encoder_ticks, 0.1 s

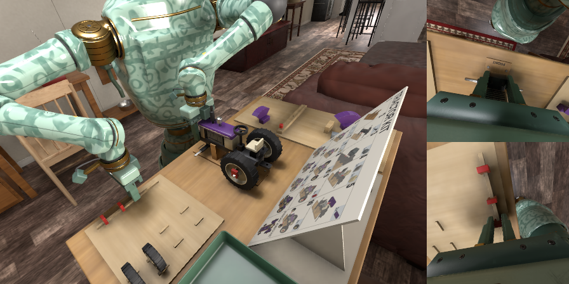R joints 75 79 -92 124 -134 86 104, 359 -356 32, 0 0 -100, -99 -16 0, 17. L joints 110 -7 -116 107 113 -72 141, 315 -72 72, 0 0 -100, -17 98 0, 36. Torso joints 294. Base. Camera 829 -388 498, -64 45 -61, 63 77 -9
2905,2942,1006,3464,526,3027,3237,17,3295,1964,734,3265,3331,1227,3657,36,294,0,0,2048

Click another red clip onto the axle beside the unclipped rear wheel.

2944,2937,1029,3492,537,3094,3181,0,3294,1965,733,3264,3331,1226,3654,25,294,0,0,2048
